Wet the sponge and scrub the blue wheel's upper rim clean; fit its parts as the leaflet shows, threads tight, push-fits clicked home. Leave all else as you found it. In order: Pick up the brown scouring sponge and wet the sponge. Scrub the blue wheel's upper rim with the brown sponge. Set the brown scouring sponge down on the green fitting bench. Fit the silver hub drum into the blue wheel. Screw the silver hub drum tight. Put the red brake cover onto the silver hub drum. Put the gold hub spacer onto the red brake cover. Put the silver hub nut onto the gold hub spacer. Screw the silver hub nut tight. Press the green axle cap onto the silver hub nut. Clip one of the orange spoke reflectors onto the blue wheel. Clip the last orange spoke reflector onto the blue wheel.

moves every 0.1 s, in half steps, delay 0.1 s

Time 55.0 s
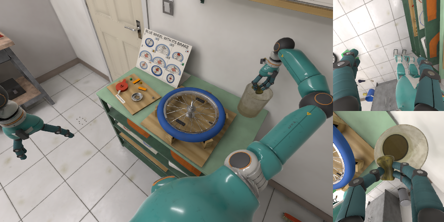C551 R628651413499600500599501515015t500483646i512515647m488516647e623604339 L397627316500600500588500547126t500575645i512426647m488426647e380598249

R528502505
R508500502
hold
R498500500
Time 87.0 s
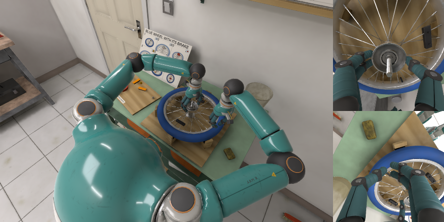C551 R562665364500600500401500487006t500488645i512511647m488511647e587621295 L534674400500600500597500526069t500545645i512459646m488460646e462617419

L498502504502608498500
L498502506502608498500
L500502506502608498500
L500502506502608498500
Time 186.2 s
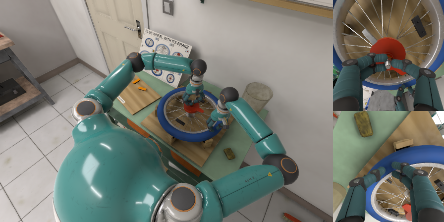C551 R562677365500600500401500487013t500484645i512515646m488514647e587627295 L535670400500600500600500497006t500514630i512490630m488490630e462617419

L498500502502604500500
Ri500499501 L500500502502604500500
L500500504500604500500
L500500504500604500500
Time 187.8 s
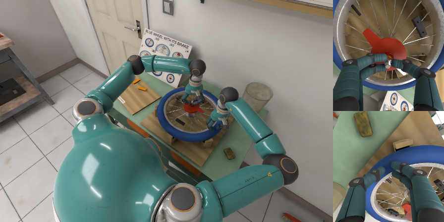C551 R562677365500600500401500487013t500484646i512514647m488514647e587627295 L534670400500600500400501491007t500514630i512489631m488491630e462620419

L502500502500528500500
L502500502500508500500t500497499i500503499m500501500
Lt500501500i500501500m500500501
Ri500501501 L502500502500484500500t500502500i500499500m500498500
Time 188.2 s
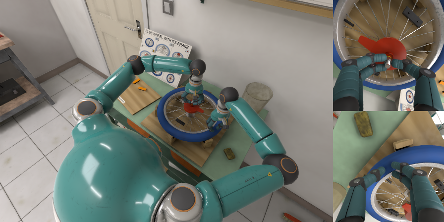C551 R562677365500600500401500487013t500484646i512514647m488514647e587627295 L534670400500600500401500512008t500514630i512488631m488490631e462620419

L502500502500454500500t500503500i500497500m500497500
L502500500498430502500t500503499i500496499m500496499e500490498
L502500500498414502500t500505500i500494500m500493500
Rt500502499 L502500500500406500500t500503500i500495500m500494500
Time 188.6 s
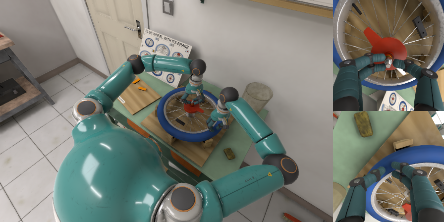C551 R562677365500600500401500487013t500484646i512514647m488514647e587627295 L534669400500600500407500464016t500519630i512485631m488486630e462619419

L502502500500404500500t500501500i500497500
L500500502498404500500
Ri500501501 L500500502498406500500m500499500
L500502500498410500500
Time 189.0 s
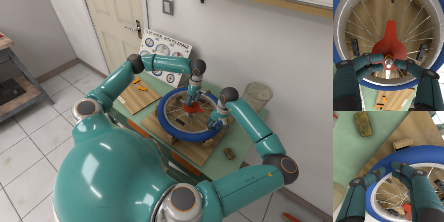C551 R562677365499600500401499487012t500485645i512514646m488514647e587627295 L534670401500600500454500411021t500520630i512482631m488482631e462619419

L502502500498420500500
L502502502500442502500
hold
Rt500500501 L502500500500496500500
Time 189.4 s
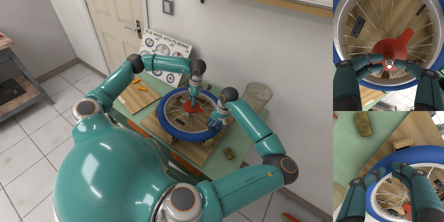C551 R562677365499600500401499487012t500485645i512514646m488514647e587627295 L534670400500600500495500400021t500520630i512482631m488482631e462618419

hold
hold
Rt500499500
hold
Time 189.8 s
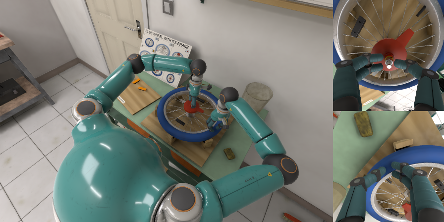C551 R562677365500600500401500487012t500486645i512514646m488514647e587627295 L534670400500600500494500400021t500520630i512482631m488482631e462618419

hold
hold
hold
Rt500499501i500502502
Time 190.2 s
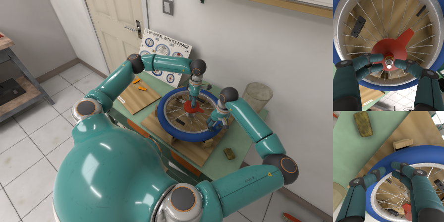C551 R562677365499600500401499487012t500485645i512514646m488514647e587627295 L534670400500600500494500400021t500520630i512482631m488482631e462618419

hold
hold
L502502500
L504502500500502500500t500495500i500504500m500504500
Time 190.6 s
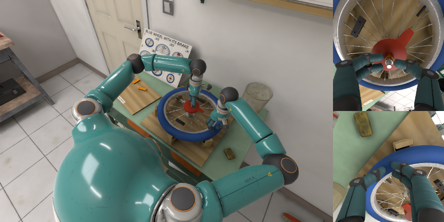C551 R562677365499600500401499487012t500485645i512514647m488514647e587627295 L534670400500600500494500400021t500520630i512482631m488482631e462618419

Rt500498501i500503502 Li500505500m500505500
Lt500495500i500505500m500505500
Ri500503501 Lt500501500i500505500m500505500
Li500505500m500505500
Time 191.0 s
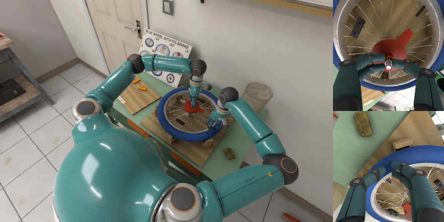C551 R562677365499600500401499487012t500485645i512514647m488514647e587627295 L535670400500600500493500400011t500516630i512487631m488487631e463618419

Ri500504501 Li500505500m500505500
Li500505500m500505500
Li500505500m500500499
Rt500497501 Lt500496498i500502498m500502498
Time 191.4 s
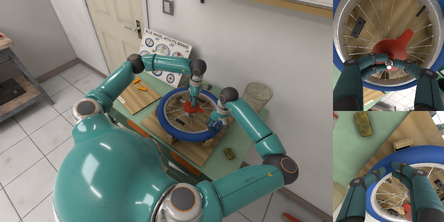C551 R562677365500600500401500487012t500485645i512514646m488514647e587627295 L535670400500600500493500400009t500517630i512493631m488491631e462618419

Lt500492496i500504497m500505497
Lt500489494i500506495m500509495
Ri500503502 Lt500489494i500507496m500510495
Lt500488494i500508496m500512494
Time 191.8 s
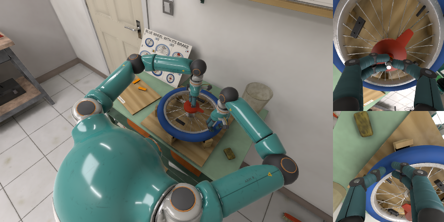C551 R562677365500600500401500487012t500485645i512514646m488514647e587627295 L535670400500600500493500400005t500515629i512494630m488491630e463618419

Rt500496501
L502500500500504500500t500489494
Ri500504502 L502502500500518500500
L502502500500534500500
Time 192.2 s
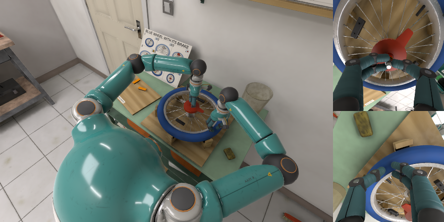C551 R562677365500600500401500487013t500484645i512514646m488514647e587627295 L535670400500600501487501401005t500514629i512494630m488491631e463618419

Rt500497502 L502502500500546500500t500488493i500509495m500512493
L502502500500552500500t500487492i500510494m500513492
L500502500500554500500t500485491i500511493m500514491
Ri500505502 L500502498500556500500t500484490i500512492
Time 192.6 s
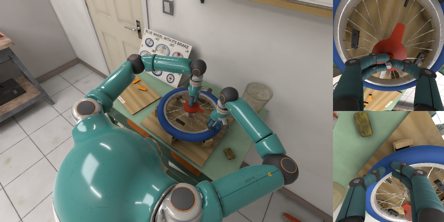C551 R562677365500600500401500487012t500485645i512514646m488514647e587627295 L535670400501600501452501412004t500514629i512494630m488491631e462619419

L500502500498556502500
L500502500498554502500
L500502500500540500500
L500502500500526500500
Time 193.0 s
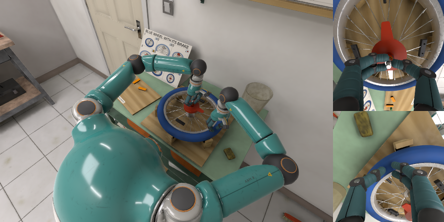C551 R562677365500600500401500487012t500485645i512514646m488514647e587627295 L535670400500600500423500436005t500514629i512493631m488491631e463619419

L500502500500520500500
R502500500500500500500 L502500500500492500500
Rt500496501
R500502502
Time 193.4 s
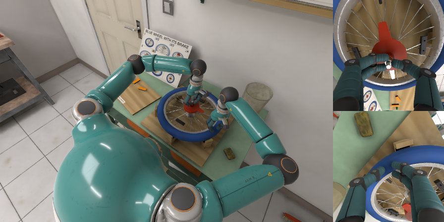C551 R562677365500600500401500487016t500482647i512516647m488514647e587627295 L535670400500600501423500436004t500514629i512493630m488491631e463619419

Rt500502499
hold
Ri500502501 Lt500492495i500507496m500508496
Lt500499500i500501500m500501500
